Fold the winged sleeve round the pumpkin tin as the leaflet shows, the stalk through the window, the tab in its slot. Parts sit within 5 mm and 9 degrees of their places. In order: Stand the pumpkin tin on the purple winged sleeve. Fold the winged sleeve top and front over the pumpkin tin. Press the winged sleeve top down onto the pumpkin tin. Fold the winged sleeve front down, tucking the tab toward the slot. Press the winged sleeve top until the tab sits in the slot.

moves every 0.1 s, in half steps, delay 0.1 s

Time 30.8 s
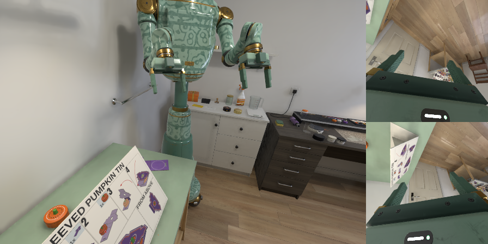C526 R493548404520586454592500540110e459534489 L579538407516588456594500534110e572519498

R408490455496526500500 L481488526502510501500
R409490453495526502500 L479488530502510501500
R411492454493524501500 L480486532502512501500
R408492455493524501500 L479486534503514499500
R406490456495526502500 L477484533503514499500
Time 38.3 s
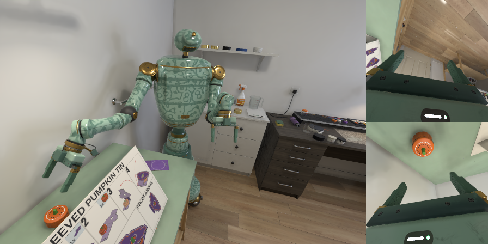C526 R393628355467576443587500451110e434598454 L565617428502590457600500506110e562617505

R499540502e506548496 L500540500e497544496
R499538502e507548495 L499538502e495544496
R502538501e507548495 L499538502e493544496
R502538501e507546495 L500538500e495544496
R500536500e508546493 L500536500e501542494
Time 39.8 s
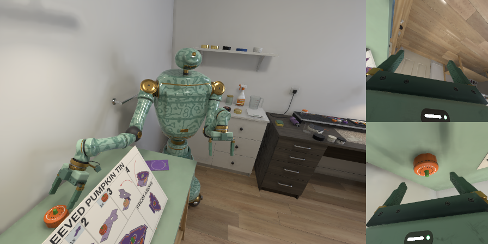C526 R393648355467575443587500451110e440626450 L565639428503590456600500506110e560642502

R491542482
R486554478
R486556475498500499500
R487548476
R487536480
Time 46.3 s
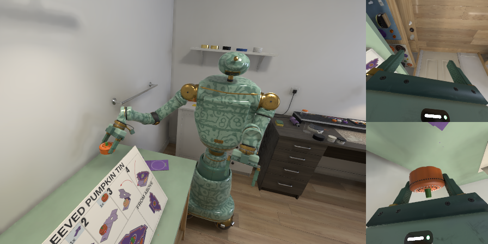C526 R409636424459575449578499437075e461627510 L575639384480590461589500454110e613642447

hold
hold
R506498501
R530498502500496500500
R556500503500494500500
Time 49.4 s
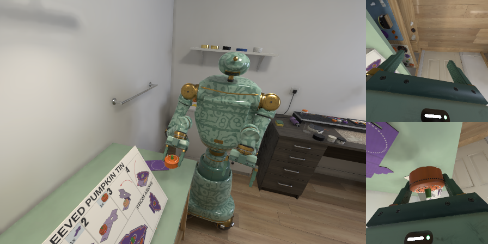C526 R496641410474575440592500460075e493646497 L571639383478590462587500451110e611642445

B504508450
B505509443
B506510436
B506511431
B507511427
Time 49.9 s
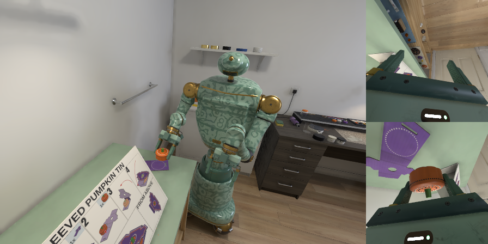C526 R481641426463575446582500443075e495646511 L549639384471590467576500434110e601642437

B507512423
B507513421
B507513420
B507512421
B507512423
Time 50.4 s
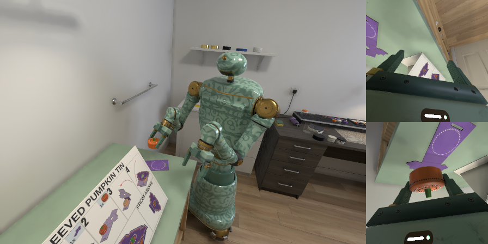C526 R466641450450575458564500423075e503646531 L521639392464590475556500417110e583642429

B507512425
B507511429
B506510435
B505510441
B504509448
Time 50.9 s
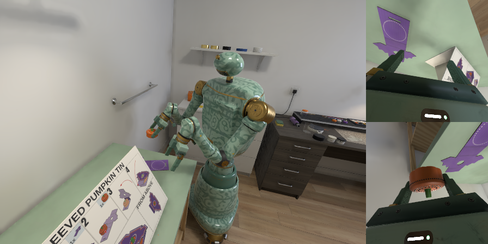C526 R458641483439575475538500407075e516646546 L492639411458590488528500404110e565642427

B504507456
B503505464
B502504473
B502503483
hold
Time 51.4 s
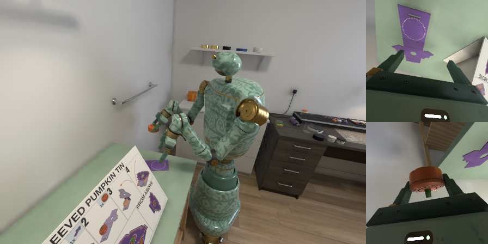C526 R458641499436575484523500403075e526646553 L481639423457590494513500401110e554642428

hold
hold
hold
hold
R506500483500494500500 L476504504499500497500
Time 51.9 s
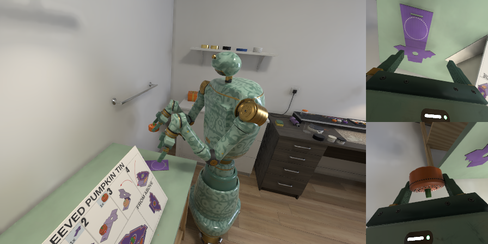C526 R458641501436575486521500402075e526646554 L480639424456590495511500401110e553642428

R512502461500488500500 L447510508501498494500
R515506438500488500500 L425518508501498494500
R520508423500490500500 L412522510503500495500
R526510410500490500500e494502448 L405526511502500496500
R527512404499490502500e492498447 L403530512501500498500
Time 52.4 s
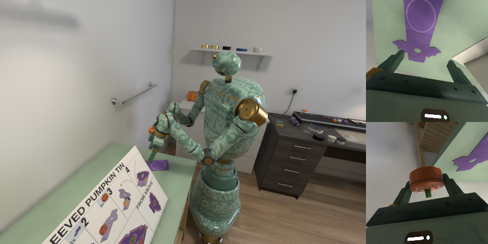C526 R461643488437576481529500404075e525647547 L464643426462592495512500401110e543635420

R527512404499490502500e493498445 L403536512501500498500
R527514404498492499500e494496444 L406540510
R527516404498492499500e493492445 L418544509500500500500
R529518405500492500500e494490448 L434546508500498500500
R528522407499492502500 L457546506
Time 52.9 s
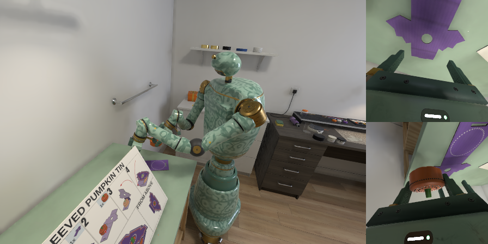C526 R468647462439576476537500407075e523646531 L439654430466594495513499401110e527618417

R526526410499492502500 L479540503502500501500
R524530420498492499500 L492522503
R520534432498492499500
R514534453e489490486
R509532473500496500500
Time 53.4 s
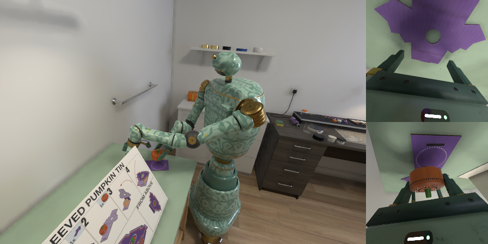C526 R474655438441575472543500410075e522642518 L433662430466594495514500401110e523611421

R504520491 L500500500
R503506499498498499500
hold
hold
hold
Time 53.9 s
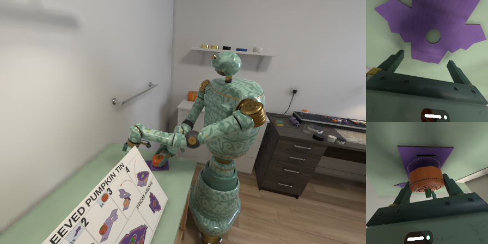C526 R475660435441575470545500411075e521641518 L433662430466594495514500401110e523611421

hold
L502498501
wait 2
R500504500 L503504499499500502492
R499512502 L503512499
R499516502 L503516499
R500516500 L502516501
R500514500 L502514501
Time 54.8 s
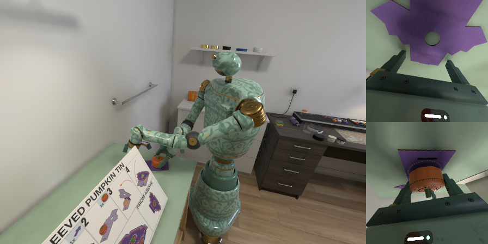C526 R475662435441575471545500411075e521642519 L433664430465594495514500401102e524612421

R502512501 L500512500
L500506500
R501506503500500500500
hold
hold
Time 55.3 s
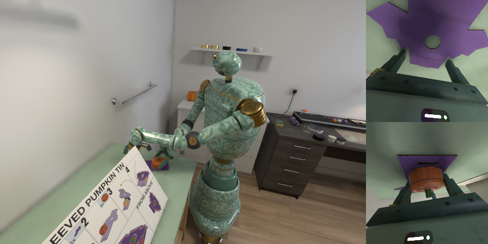C526 R474664435441575470545500411075e521642519 L433667430465594496514501401102e524612421

L500504500498500499495
hold
hold
L501504498498500499495
hold
L502504496498500499495
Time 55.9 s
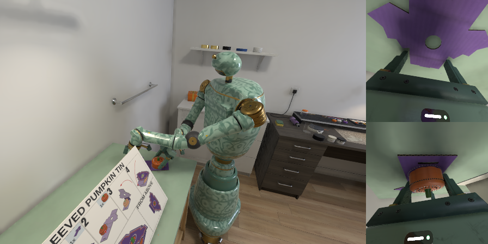C526 R474664435441575470545500411075e521642519 L433667431465594496513501401092e524612421

hold
L502504496498500499495
hold
L502504496498500499495
L502492496
L504472497498500495504
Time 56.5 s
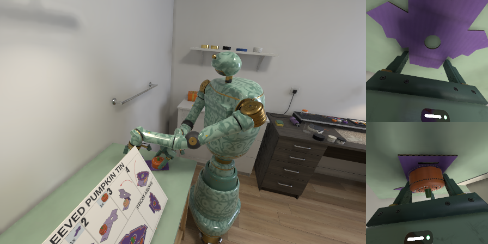C526 R474664435441575470545500411075e521642519 L433667431465594496513501401089e524612421

L509450500500500491500
L517434502500500491500
L530428503501500489500
L539432506502500483495
L529458505
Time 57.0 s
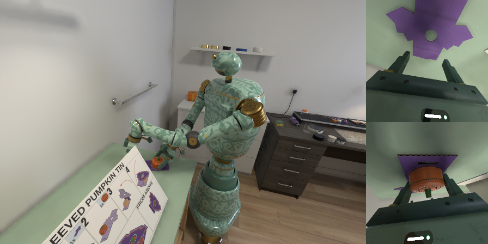C526 R475664435441575470545500411075e521642520 L437653431472596496513500401083e523611420

L510486503500500496496
hold
R500500500500500500500 L500500500500500500500
hold
hold
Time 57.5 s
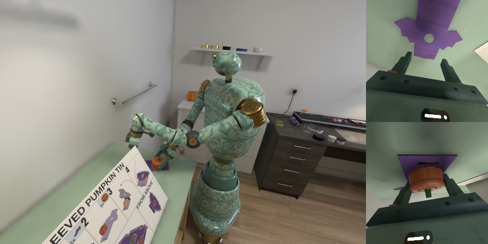C526 R475664435441575470545500411075e521642519 L441648431476597497513500401074e523612421

hold
hold
R500504500 L494514499499500502528
R500506500 L485530499501500503500
R500508500 L480542499500500504500
L479546498500500504500
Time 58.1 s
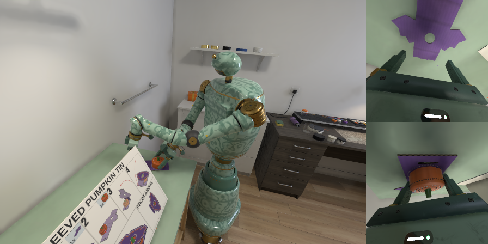C526 R474664435440575470545500411075e521642519 L438652431475597497513500401102e523611421

L479548498500500504500
L479546498500500504500
L486540497500502504500
L490528497
L496522498
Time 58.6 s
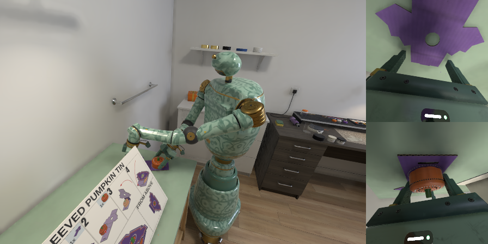C526 R474664435440574470545500411075e521642519 L434664431472596497513500401102e521607423

L499514502
L499510502
L500506500
hold
L500506500
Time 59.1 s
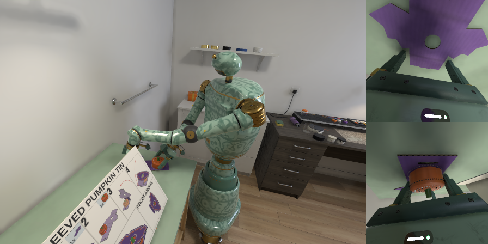C526 R474664435440574470545500411075e521642520 L433667431472596497513501401102e520605424

hold
hold
L500506500500498500495
hold
L500506500500500500495
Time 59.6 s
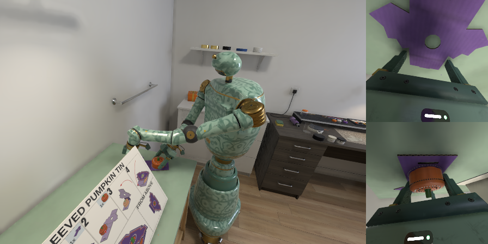C526 R474664435440574470545500411075e521642520 L433667431472596497513501401097e520605424

hold
L500506500500500500495
hold
L500506500500500500495
hold
